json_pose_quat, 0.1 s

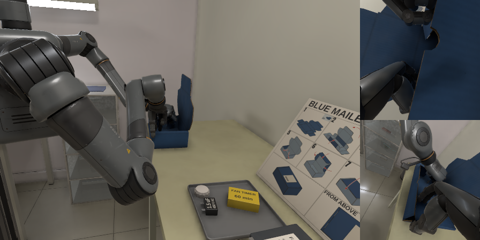R 448 42 72, -4 -5 -100, 64 77 -6, 55, tips 15 8 123, 26 75 124, 6 85 124, -13 40 67. L 606 175 39, 62 18 -77, -58 76 -29, 0, tips 10 -37 107, 24 -47 107, 6 -45 64, -14 -43 57. Base. Camera 73 -711 407, 52 79 -32, 84 -53 4
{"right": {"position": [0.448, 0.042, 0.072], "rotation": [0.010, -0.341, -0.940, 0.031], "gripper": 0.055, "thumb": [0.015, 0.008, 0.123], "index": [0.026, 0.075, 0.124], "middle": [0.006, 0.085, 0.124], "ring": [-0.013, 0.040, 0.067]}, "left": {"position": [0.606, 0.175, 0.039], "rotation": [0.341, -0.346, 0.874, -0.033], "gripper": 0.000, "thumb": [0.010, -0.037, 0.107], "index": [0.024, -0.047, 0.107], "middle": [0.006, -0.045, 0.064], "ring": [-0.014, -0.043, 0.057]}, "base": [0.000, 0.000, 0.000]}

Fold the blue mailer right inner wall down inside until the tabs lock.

{"right": {"position": [0.446, 0.035, 0.054], "rotation": [0.035, -0.360, -0.928, 0.086], "gripper": 0.042, "thumb": [0.017, 0.010, 0.123], "index": [0.026, 0.071, 0.125], "middle": [0.006, 0.084, 0.124], "ring": [-0.013, 0.040, 0.068]}, "left": {"position": [0.607, 0.175, 0.035], "rotation": [0.340, -0.345, 0.874, -0.030], "thumb": [0.020, -0.055, 0.097], "index": [0.023, -0.030, 0.092], "ring": [-0.013, -0.043, 0.057]}}
